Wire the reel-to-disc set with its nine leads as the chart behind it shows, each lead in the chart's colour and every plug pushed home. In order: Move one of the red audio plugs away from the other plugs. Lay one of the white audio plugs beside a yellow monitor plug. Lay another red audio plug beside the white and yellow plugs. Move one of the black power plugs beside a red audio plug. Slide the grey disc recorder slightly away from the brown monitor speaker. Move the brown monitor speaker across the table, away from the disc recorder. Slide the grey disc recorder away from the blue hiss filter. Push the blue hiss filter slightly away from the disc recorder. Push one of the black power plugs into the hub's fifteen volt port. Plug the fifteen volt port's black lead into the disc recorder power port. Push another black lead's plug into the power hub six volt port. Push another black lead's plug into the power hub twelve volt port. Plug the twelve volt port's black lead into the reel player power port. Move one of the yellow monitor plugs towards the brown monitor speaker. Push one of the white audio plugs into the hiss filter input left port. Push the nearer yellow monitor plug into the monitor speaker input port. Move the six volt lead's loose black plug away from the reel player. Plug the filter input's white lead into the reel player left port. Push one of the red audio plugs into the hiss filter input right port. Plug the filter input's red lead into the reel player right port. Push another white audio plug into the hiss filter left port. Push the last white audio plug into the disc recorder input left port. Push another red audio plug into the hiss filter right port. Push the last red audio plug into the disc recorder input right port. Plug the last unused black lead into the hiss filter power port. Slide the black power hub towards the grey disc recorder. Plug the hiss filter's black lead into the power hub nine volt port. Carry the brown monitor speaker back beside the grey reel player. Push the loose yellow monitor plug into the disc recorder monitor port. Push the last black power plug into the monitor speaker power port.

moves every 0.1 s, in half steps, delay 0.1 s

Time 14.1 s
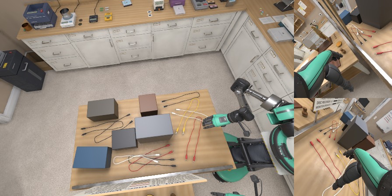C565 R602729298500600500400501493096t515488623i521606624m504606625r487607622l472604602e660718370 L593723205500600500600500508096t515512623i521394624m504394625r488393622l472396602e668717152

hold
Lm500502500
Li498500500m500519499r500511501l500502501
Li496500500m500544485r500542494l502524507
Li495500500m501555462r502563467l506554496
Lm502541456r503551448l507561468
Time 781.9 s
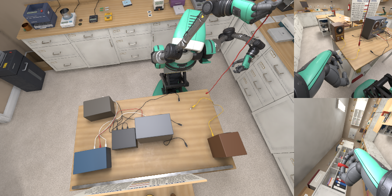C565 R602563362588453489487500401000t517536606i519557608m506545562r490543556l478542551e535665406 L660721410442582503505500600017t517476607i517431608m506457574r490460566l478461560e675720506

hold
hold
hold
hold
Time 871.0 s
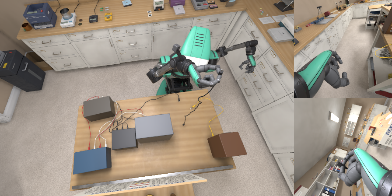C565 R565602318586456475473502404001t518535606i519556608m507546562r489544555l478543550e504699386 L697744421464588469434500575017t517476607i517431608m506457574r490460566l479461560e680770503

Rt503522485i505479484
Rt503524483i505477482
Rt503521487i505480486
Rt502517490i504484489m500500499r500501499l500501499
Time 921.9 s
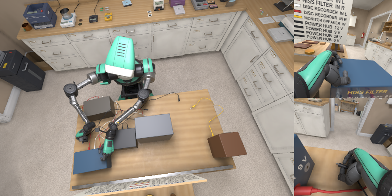C565 R355781282496590456401502514005t517532606i518560608m507543575r490541566l479539560e338724370 L409747251440560448458532585015t522474605i517431608m506457574r490460566l479461560e481739362

Rt500503500i500495500 Lt492510501
R499500498t501501498i501497498 Lt492509500
R499492498t502511493i503489492m500500498r500500498l500500498 Lt492510501
R500482496500498500500t503521487i505482486m500500497r500500497e495506502 Lt492509500
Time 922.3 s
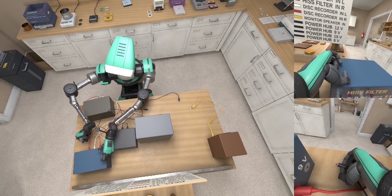C565 R355780282495590456401502514002t517533607i518557609m507543575r490541566l479539560e338724370 L409747251440560447458532585015t522474605i517431608m506457574r490460566l479461560e481739362

R502474495500494496500t503524485i503480484m500500497l501500497e492504506 Lt492510501
R504476494500488489500i501480485m500500497r500500497e486500513 Lt492509500
R509480490499480483500t504524485i504478485m500500497r500500497l501501497e480498520 Lt492510501
R512488488499474478500i505478484m500500497e476502524 Lt492509500
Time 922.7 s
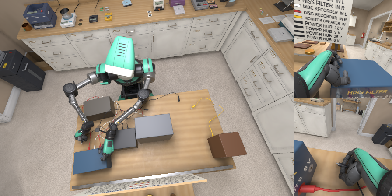C565 R356775281500590456401505510000t517535605i519556607m507543571r490540563l479539557e336725371 L409747251440560448458532585015t522474605i517431608m506457574r490460566l479461560e481739362

R514490487500472476500m500500497r500500497l500500498 Lt492510501
R513492485500474476500m500500497l500500498 Lt492509500
R510494478501476478500m500500497r499500497l500500498
R510498474502482484500
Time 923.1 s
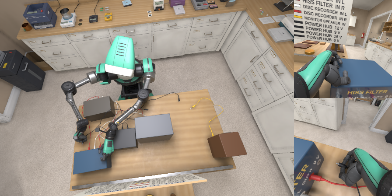C565 R360773279523588458403521491000t517535606i519556608m507543567r491540560l479540554e332725375 L409747251440560447458532585016t522474605i517431608m506457574r490460566l479461560e481738362

R507502475500490491500m500500497r500501498l500501498
R505506481500496496500 Lt492509500
R501504488 Lt491510501
Rm500502499r499501499l500501499 Lt492509500
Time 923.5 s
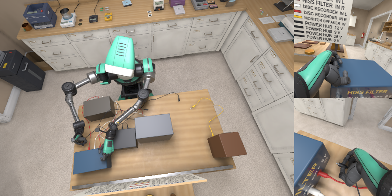C565 R362772275534586461406529483000t517535606i519556608m507543563r490541557l479541551e332726374 L408747251440560448458532585015t522474605i517431608m506457574r490460566l479461560e481738362

Lt491510501
Lt492509500
Rr500501499 Lt492510501
Lt492509500
Lt491510501
Lt492509500
Lt491510501
Lt492509500
R499504498
hold
Lt491510501
Lt492509500
